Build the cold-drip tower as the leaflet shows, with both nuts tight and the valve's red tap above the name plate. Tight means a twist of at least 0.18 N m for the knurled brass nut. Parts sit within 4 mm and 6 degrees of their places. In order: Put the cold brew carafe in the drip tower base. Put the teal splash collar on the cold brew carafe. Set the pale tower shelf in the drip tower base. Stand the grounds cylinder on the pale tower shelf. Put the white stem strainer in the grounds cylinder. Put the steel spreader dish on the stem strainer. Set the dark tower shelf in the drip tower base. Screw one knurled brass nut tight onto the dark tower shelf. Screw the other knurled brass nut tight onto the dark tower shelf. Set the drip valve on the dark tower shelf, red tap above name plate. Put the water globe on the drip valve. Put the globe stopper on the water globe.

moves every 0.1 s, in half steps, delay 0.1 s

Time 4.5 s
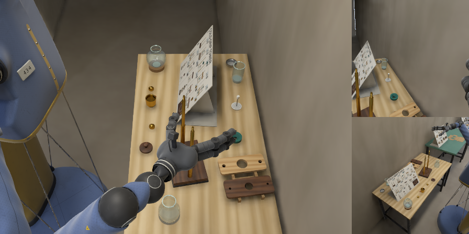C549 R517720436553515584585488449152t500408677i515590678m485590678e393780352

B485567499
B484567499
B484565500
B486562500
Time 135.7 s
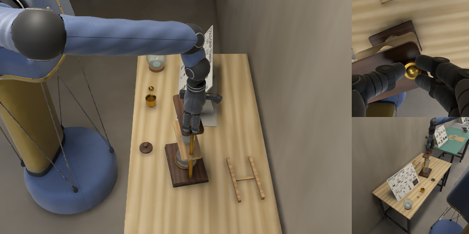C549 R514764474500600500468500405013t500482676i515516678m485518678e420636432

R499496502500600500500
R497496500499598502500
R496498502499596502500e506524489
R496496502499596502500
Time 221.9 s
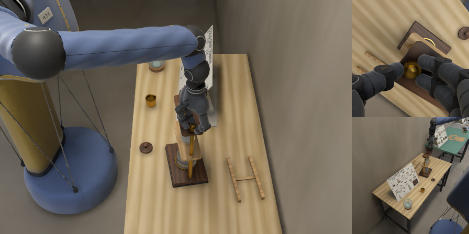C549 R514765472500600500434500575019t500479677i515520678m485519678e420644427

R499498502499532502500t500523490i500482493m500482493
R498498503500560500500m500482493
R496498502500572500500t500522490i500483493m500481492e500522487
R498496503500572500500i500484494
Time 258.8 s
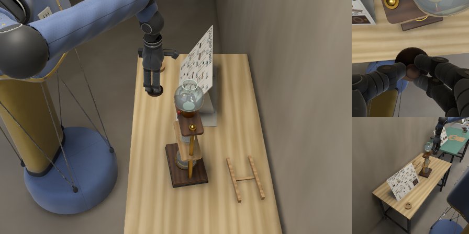C549 R483740504501600501483501401009t500483677i515515678m485515679e410636425

R549408485498508499500e484428538
R550418483498506499500t500509496i500495498m500491496e478404556
R557436478t500508497m500492497e485408564
R563458473e505446549
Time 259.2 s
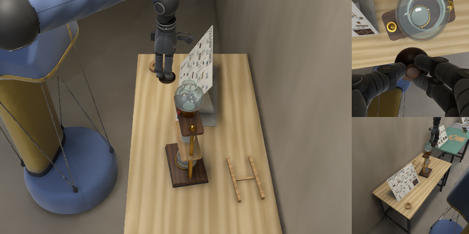C549 R494722499500600500478500402009t500483677i515515678m485515679e406617436

R556488475i500496498m500493497e519486524
R539508482i500495499m500492497
R517508490t500510496i500494498m500491497
Rt500508497i500495499m500492497
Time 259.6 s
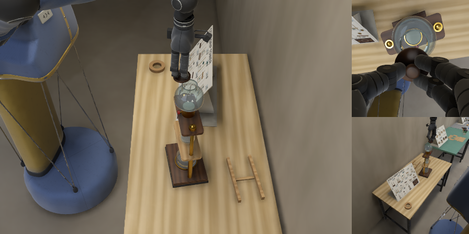C549 R504720494500600500478500402010t500483677i515515678m485515679e409615440

hold
hold
R499498504
R500500503
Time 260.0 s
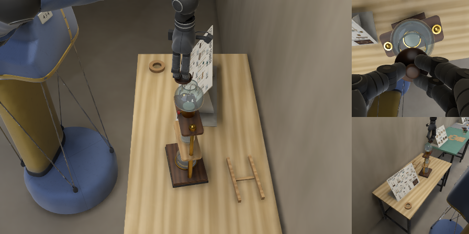C549 R505720494501600500478500402010t500483677i515515678m485515679e409616440

R500502503
R500500503
hold
hold
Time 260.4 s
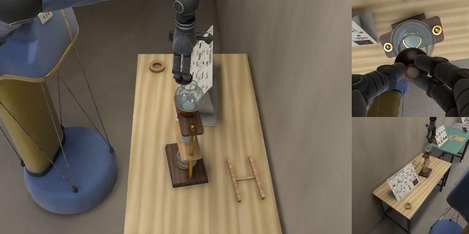C549 R505721494500600500478500402010t500483677i515515678m485515679e410616440

R513500500502502501500
R528504496
R525510496500500503500
R516510499
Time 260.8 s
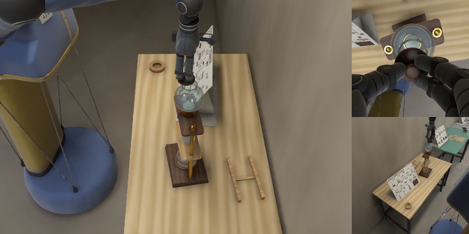C549 R508721493500600501477501403010t500483677i515515678m485515679e412617441

R504506501
R496504502
R496504502
R500504503501502498500
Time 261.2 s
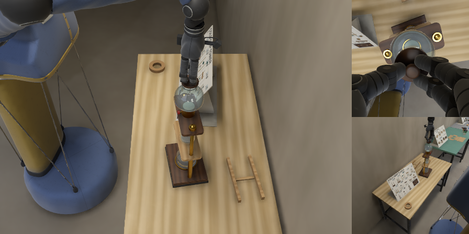C549 R511724493499600501478500403010t500483677i515515678m485515679e414618441

R501502506500514500500
R498498506500526500500
R496498505500530500500
R494498501500526500500
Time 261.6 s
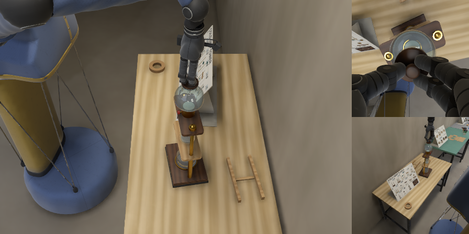C549 R511725493499600501468501405010t500483677i515515678m485515679e415619440

R497496500500504500500i500495498
R499498502500480500500m500493497e501496506
R499500504500470500500
R498502506498470499500m500492497
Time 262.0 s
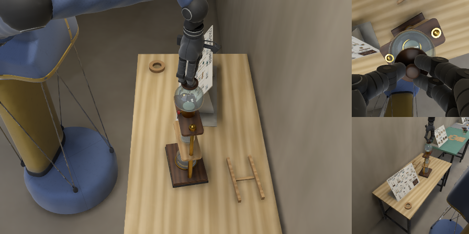C549 R511725492499600502464501407010t500483677i515515678m485515679e415620440

R498504503498482499500t500509497i500494498
R498506503t500510496m500491497
Rt500507497i500495498m500493498
Rt500508497m500492498
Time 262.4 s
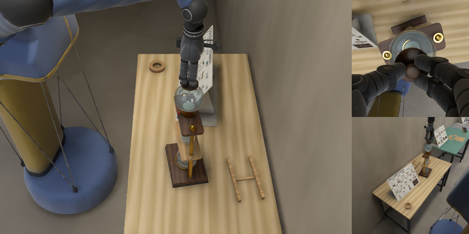C549 R511726493499600501478501403010t500483677i515515678m485515678e415619441

Rt500509497i500494498m500491497
hold
Rt500508497i500495498m500493497
Rt500503499i500498499m500498499
Rt500499500i500501500m500501500
Rt500497500i500502500m500502500
Rt500496500i500503500m500503500
Rt500496500i500504500m500504500
Rt500491500i500510500m500511500
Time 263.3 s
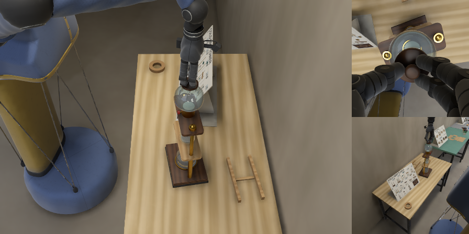C549 R511727493499600501478501403017t500479677i515518678m485518679e415619441

Rt500493500m500509500
Ri500506500
hold
hold
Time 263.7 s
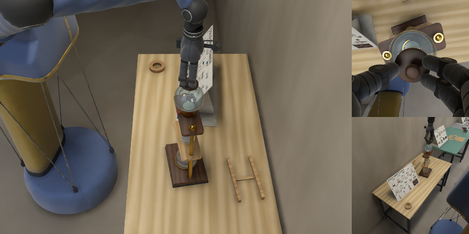C549 R511726493499600501477501403032t500472677i515526678m485527678e415619441

Rm500500499
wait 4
R496494502
hold
hold
hold
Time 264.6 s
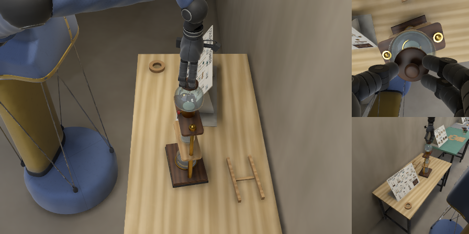C549 R510726493499600501477501403032t500472677i515526678m485527678e415619441

R495478504
R489458504500500497500t500496500i500504500m500504500
R473446510498500489500t500488500i500513500m500512500
R453444512496500482500t500487500i500514500m500513500
